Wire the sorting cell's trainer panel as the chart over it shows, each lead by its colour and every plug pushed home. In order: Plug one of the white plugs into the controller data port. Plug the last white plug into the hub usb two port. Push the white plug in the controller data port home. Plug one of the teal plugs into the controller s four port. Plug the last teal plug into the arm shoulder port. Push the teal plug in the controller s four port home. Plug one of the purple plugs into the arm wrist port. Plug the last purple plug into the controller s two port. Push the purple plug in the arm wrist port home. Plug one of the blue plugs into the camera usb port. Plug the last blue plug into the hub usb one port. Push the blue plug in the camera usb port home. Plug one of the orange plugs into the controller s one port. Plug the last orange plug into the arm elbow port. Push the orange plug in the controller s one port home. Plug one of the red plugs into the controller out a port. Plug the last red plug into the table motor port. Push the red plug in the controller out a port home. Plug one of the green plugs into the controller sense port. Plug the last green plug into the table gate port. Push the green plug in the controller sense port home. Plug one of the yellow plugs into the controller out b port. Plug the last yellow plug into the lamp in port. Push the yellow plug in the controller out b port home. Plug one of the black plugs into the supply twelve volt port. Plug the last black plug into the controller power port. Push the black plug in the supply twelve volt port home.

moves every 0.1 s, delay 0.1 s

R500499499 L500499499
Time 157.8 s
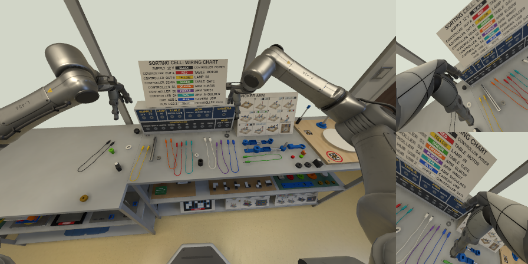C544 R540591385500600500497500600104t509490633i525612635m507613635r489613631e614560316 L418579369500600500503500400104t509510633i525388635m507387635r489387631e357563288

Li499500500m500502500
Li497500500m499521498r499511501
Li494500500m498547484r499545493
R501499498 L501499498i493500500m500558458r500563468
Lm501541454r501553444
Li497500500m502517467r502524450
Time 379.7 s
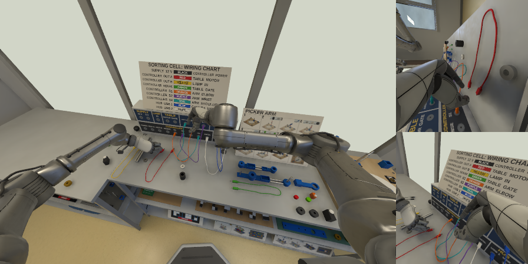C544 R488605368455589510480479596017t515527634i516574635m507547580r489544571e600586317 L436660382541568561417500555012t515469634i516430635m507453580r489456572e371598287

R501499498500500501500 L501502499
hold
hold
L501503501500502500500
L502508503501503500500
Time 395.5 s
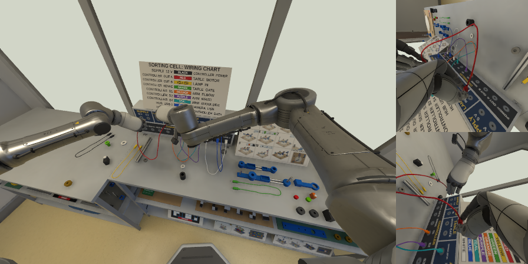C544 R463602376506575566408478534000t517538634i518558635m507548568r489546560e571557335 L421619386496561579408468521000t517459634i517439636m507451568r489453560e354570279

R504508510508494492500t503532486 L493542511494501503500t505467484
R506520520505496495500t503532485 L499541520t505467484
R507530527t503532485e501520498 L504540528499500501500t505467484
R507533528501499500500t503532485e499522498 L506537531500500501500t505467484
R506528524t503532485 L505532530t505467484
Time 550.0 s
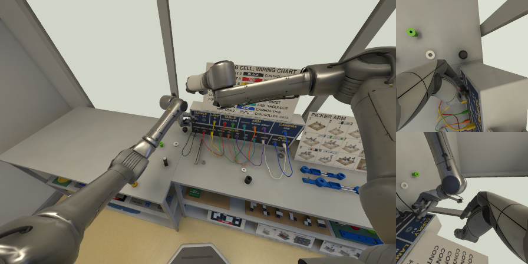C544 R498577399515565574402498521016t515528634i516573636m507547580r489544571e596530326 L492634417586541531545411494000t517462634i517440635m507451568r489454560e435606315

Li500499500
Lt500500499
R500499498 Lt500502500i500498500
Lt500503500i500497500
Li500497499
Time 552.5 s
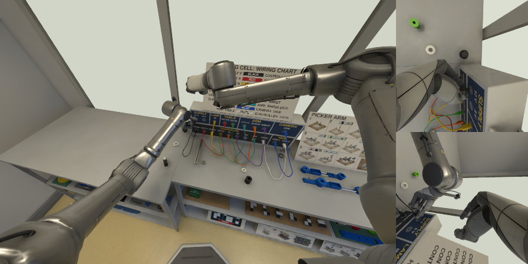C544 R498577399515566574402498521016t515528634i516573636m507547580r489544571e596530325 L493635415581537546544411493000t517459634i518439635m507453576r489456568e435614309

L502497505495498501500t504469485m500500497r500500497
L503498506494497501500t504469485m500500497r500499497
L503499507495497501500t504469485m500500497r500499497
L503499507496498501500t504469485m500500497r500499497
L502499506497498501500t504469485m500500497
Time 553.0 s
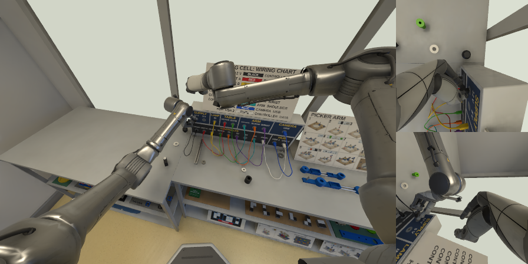C544 R498577400515565574402498521016t515528634i516573636m507547580r489544571e596530326 L494634418578543545546411503000t517459634i517438635m507452571r489455562e438609314

L501498504497498501500t504469485m500499497r500499498
L501498505497498501500t504469485
Lt504470485r500498499
L501499506t504470485
L501500506503501499500t504470485
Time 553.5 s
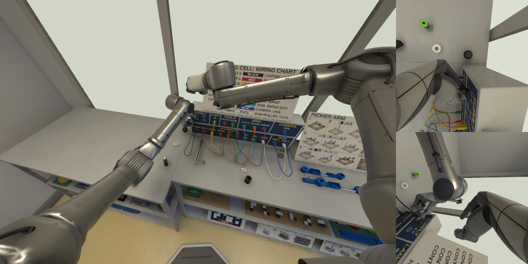C544 R498577400515565574402498521016t515528634i516573636m507547580r489544571e596530326 L494634418577546545547412508000t517458633i517438635m507451568r489453560e440607315

L500500504504501499500t504470485
L499500502504501499500t503477491i505525489
L499500502503501499500t501492497i502509497
Lt500500499i500499500
L500499502501500500500t500500499
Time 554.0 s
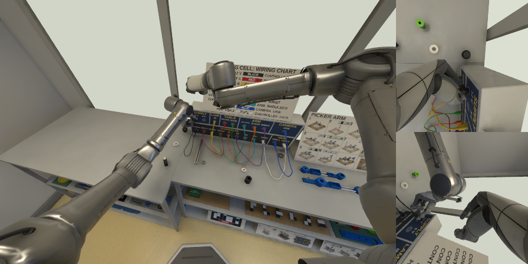C544 R498577400515565574402498521016t515528634i516573636m507547580r489544571e596530326 L493635418579542545546411502000t517460633i517438636m507451568r489453560e438609313

Li500499500
Lt500500501
Lt500502500i500498499
Lt499507500i499494499m500501503r500502503
Lt498513500i499489499m500502505r500501505
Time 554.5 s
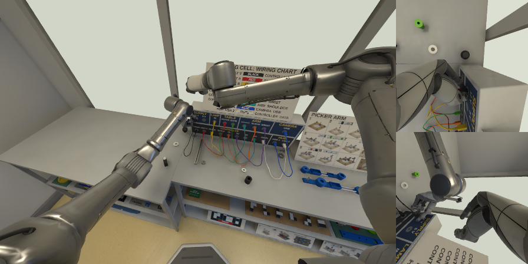C544 R498577399515565574402498521016t515528634i516573636m507547580r489544571e596530325 L493634418578542546546411502003t517462633i517434635m507452569r489453561e438609313

Lt498514501i499492500m500501508r500501506
Lt498513502i500497501m500500505r500501506
Lt498509501m500500503r500501505
L500499498m500500502r500502504
L500500496504502499500m500500502r500501503
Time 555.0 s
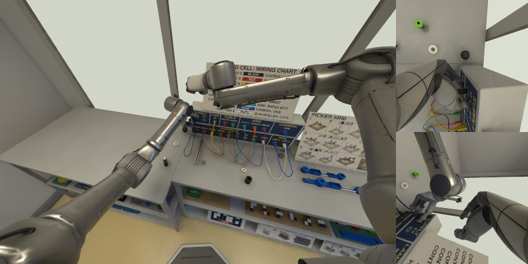C544 R498577399515565574402498521016t515528634i516573636m507547580r489544571e596530325 L493634418578542546546411502020t514476634i517426636m507453576r489455569e438609313

L498501494508504498500t500501501m500500502
L498501495507504498500t501495500m500500502
Lt501494500m499500502
Lm499500502
hold
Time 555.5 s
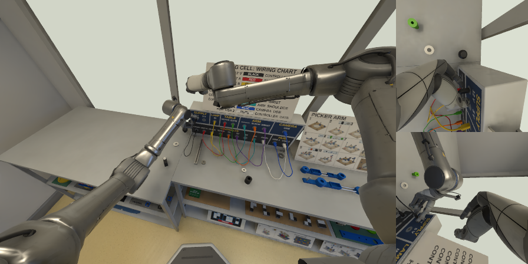C544 R498577399515565574402498521016t515528634i516573636m507547580r489544571e596530325 L493635417581537545544411493017t515473634i517427636m506453579r489456571e436613310

Lt500499500
Lt500499500
L498499498
hold
hold
hold
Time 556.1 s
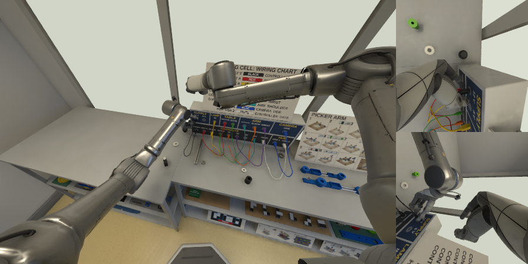C544 R498577399515565574402498521016t515528634i516573636m507547580r489544571e596530325 L493635416581537545544411493016t515472634i517427636m506454580r489456571e435613309

L495497498499502500500
L490494496498504501500
L484489493496506501500
L480483489495507502500
R498498497 L481474484496507502500
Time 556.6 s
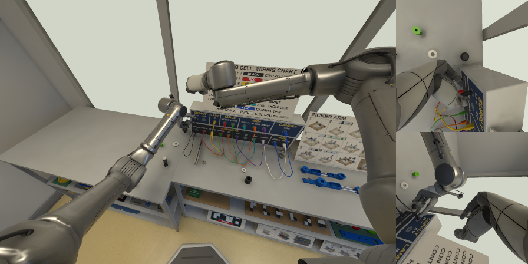C544 R498577399515566574402498521016t515528634i516573636m507547580r489544571e596530325 L487631414584540537546411494016t515472634i517427636m506454580r489456571e431611311

R498495494 L484465479497505501500e481493503
R495487486 L486461471e480498498
R492480477 L486462464499502500500
R488475468 L484468458
R485474461e493478497 L482475455
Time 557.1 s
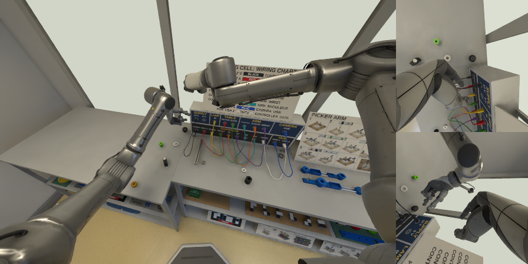C544 R495571391515565574402498521016t515528634i516573636m507547580r489544571e596525324 L479614398584542533547412494016t515472634i517427636m506454580r489456571e421613307

R483481458 L480484454
R484489460 L481491455
R487495469 L485497465
R492498479 L491499476
R496499489 L496500488
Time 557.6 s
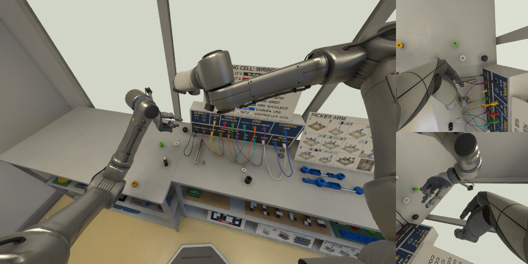C544 R488565375515565574402498521016t515528634i516573636m507547580r489544571e593519324 L471610381585542533546412494016t515472634i517427636m506454580r489456571e415620300

hold
hold
hold
L500499498
hold
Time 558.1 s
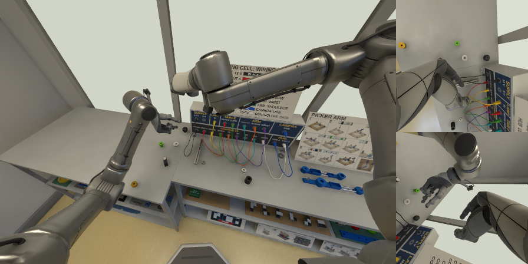C544 R488565373515565574402498521016t515528634i516573636m507547580r489544571e592519324 L470610378585542532546411494016t515472634i517427636m506454580r489456571e414621298

L501499498
L501499498
hold
hold
hold
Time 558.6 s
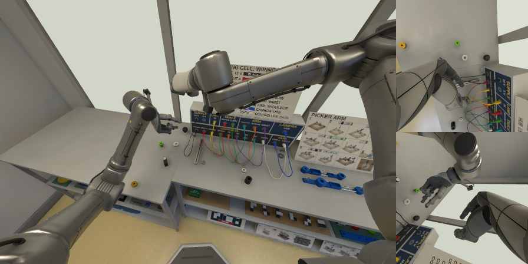C544 R488565373515565574402498521016t515528634i516573636m507547580r489544571e592519324 L471610378585542532546411494016t515472634i517427636m506454580r489456571e414621297

hold
hold
hold
hold
hold
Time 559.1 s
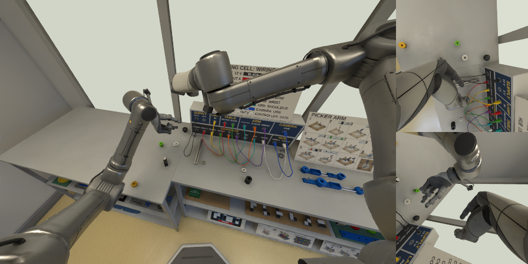C544 R488565373515565574402498521016t515528634i516573636m507547580r489544571e592519324 L471610378585542532546411494016t515472634i517427636m506454580r489456571e414622297

done
